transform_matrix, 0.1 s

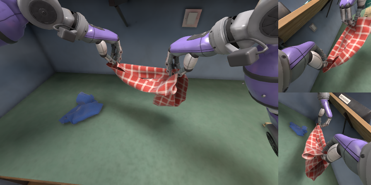R 484 -58 310, 25 4 -97, 59 78 19, 0, tips 16 42 123, 21 57 125, 4 56 124, -13 52 122. L 542 156 308, 22 -6 -97, -73 65 -21, 0, tips 16 -45 122, 21 -58 125, 4 -59 125, -13 -53 121. Base. Head 8 42. Camera 177 12 495, 74 10 -67, 14 -99 0
right matrix: -0.762 0.595 0.255 0.484 0.622 0.782 0.035 -0.058 -0.178 0.185 -0.966 0.310; gripper: 0.000; thumb: 0.016 0.042 0.123; index: 0.021 0.057 0.125; middle: 0.004 0.056 0.124; ring: -0.013 0.052 0.122
left matrix: -0.646 -0.731 0.221 0.542 -0.758 0.650 -0.064 0.156 -0.097 -0.208 -0.973 0.308; gripper: 0.000; thumb: 0.016 -0.045 0.122; index: 0.021 -0.058 0.125; middle: 0.004 -0.059 0.125; ring: -0.013 -0.053 0.121
base: 0.000 0.000 0.000
head: 0.138 0.731

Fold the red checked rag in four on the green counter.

right matrix: -0.769 0.589 0.247 0.485 0.614 0.789 0.028 -0.064 -0.178 0.173 -0.969 0.325; thumb: 0.018 0.059 0.115; index: 0.020 0.045 0.121; middle: 0.004 0.053 0.123
left matrix: -0.701 -0.674 0.231 0.539 -0.703 0.707 -0.071 0.153 -0.116 -0.212 -0.970 0.324; thumb: 0.017 -0.060 0.115; index: 0.020 -0.045 0.120; middle: 0.005 -0.053 0.123
